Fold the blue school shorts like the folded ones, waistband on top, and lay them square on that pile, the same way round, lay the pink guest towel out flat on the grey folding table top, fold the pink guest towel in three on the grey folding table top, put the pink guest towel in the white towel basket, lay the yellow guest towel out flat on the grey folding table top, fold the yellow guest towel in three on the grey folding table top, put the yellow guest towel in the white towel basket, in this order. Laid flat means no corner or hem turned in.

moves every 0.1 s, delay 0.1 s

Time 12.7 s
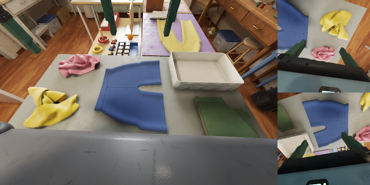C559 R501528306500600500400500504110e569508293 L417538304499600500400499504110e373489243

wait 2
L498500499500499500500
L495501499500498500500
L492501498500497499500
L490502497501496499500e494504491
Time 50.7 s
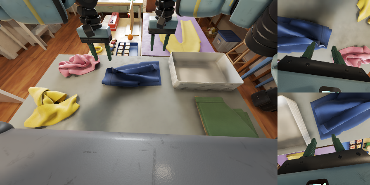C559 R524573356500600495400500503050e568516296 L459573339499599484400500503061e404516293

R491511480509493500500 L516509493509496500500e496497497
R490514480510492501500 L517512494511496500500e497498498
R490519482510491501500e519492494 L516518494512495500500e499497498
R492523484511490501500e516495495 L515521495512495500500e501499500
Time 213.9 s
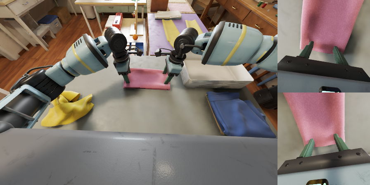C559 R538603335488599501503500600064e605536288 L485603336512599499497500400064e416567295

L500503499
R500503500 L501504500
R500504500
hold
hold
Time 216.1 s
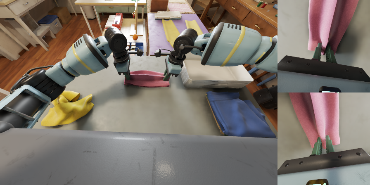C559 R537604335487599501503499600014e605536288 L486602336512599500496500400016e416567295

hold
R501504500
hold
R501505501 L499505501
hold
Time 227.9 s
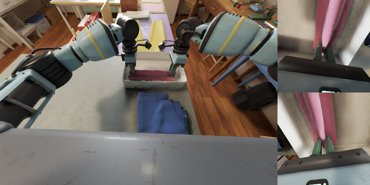C559 R545599339495599486503514599012e600535290 L493598340505599487498487401012e429553301

R500500501510500500500 L500501500508500500500
R500500501509500500500e509494495 L500501500508501500500
R500500501506500500500 L500501500505501499500
hold
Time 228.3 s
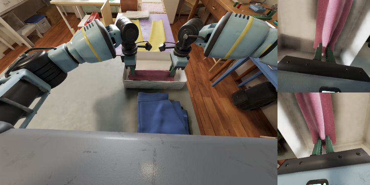C559 R545598339495600499502501600012e604533288 L493598340505600497497497400012e425553301

L500501501501500500500
hold
R500500500500500500540 L501501501500500500540
R500500500500500500540 L500501501500500500540
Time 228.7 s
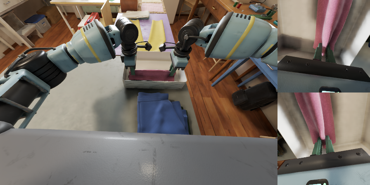C559 R545598339495600500502500600012e605533287 L493597340505600498497498400012e425553301

R500500501500500500540 L500501501501500500540
R500500500500500500537 L500501500501500500537
hold
R500500500
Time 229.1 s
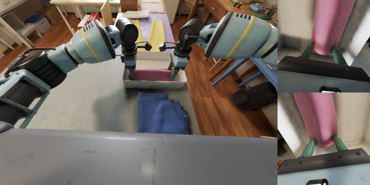C559 R545598339495600500502501600067e605533287 L493598340505600498497498400067e425553301

R500501501 L501500501
R500502503 L501501504
R500502506 L500502506
R500502508 L500503507
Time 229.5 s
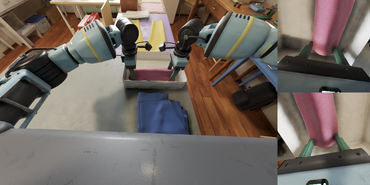C559 R545599340495600500502501600068e604533288 L493598341505600498497498400068e425553301

R500503508 L500503508
R500502507 L500503508
R500501507 L501503508
R500501508 L501503507
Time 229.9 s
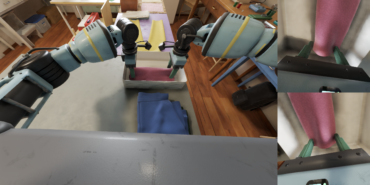C559 R545599343495600499502501600068e602534289 L493599344505600498497498400068e427553301

R500503507 L500503507
R500503504 L500503505
R500503502
R500503501 L500502500
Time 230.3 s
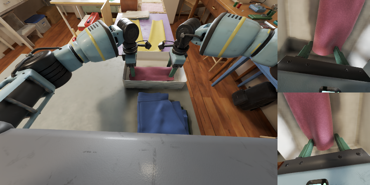C559 R545600345495600499502501600068e600535290 L493600347505600498497498400068e429553301

R500503500 L500502499
R500502500 L500502500
R500502500 L500502500
hold
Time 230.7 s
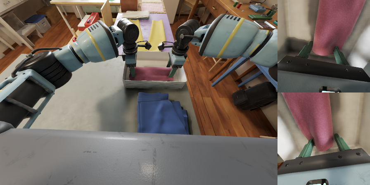C559 R545601345495600500502501600068e600535290 L493601347505600498497498400068e429553301

hold
hold
R500494500 L500495500501500500500
R500487500 L501488500
R500482500 L501482501501500500500
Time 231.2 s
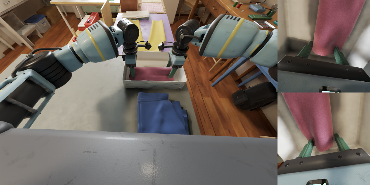C559 R545601345495600499502501600068e600535290 L493600346505600498497498400068e429553301

R501480500500501500500 L500479500501500500500
R501479501 L500479500
R500480500 L500480500501500500500
R499482500 L500481501
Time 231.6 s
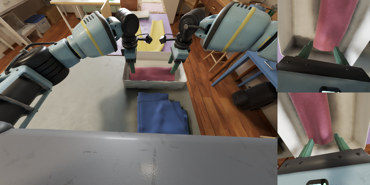C559 R545592345495600500503500600068e601531289 L493592347505600499497500400068e428550302

R500484500 L500484500
R500491500 L500491500
hold
hold
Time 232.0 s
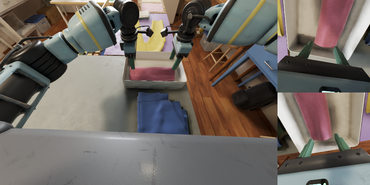C559 R545586345495600500503500600068e601528289 L493585347505600500497500400068e429546302

hold
hold
R499501502501500502460 L502500502500500499460
R498502504501500503460 L503501504500500498460
R498503506500500504460 L504503505500500497460
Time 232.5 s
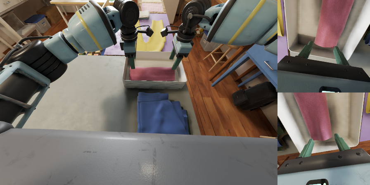C559 R545586346494600500503500600061e601529289 L493585347506600500497500400062e429546302

R497503506500500504469 L504504506500499496468
R497505505500500505500 L504505505500499495500
R496506504501500505500 L504506504500500495500
R497508502501500505500 L504507502500500495500
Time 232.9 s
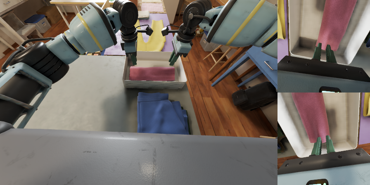C559 R544587348488599500503500600015e601531289 L495587349512599500498500400016e429548302

R496509501500500505500 L505509501500500495500
R495511500500500504500 L505511500500500496500
R494513499500500503500 L505513498500500497500e497506499
R496514496500500502500 L503514496500500498500
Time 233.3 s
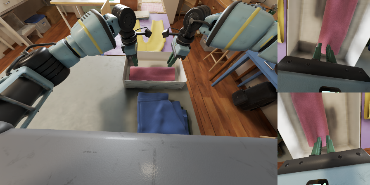C559 R542591349481598501503500600015e602534289 L497591350518598500498500400016e429551301

R499512494 L501512494
R500510491 L499510491500500499500
R500509489 L499509489
R500508490 L500507490
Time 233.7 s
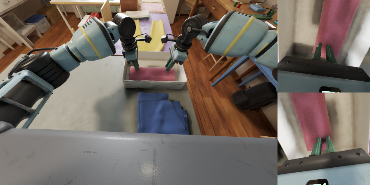C559 R541596346479598501503500600015e604537288 L498596347520598500498500400016e426554300

R500506491 L500506491
R500505492e506498496 L500505491
R500504493 L500504493
R500502496 L500502496
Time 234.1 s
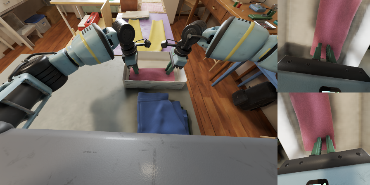C559 R541599342479598501503500600016e606537286 L498598343521598500498500400016e423557299

hold
hold
hold
R500495499500500500524 L499496499500500501524
R501490499500500499500 L498490499499500502500
